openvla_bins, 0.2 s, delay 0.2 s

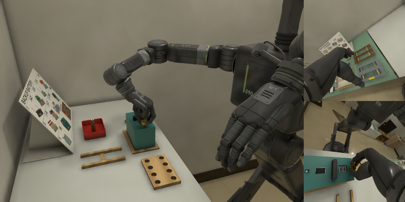R -33 79 999, 0 91 42, 98 8 -19, 16, tips 15 31 124, 24 61 125, 6 63 125, -10 43 56, -22 42 50. L 184 95 478, 1 91 42, 91 -18 38, 96, tips 15 12 123, 21 -106 124, 4 -106 125, -13 -107 122, -28 -104 102. Base. Camera 627, 0 -91 -42

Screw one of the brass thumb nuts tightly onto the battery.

128 130 129 128 128 128 3 128 128 128 128 128 128 128 128 128 128 128 128 128 128 128 128 128 128 128 128 128 255 128 128 128 128 128 128 128 128 128 128 128 128 128 128 128 128 128 128
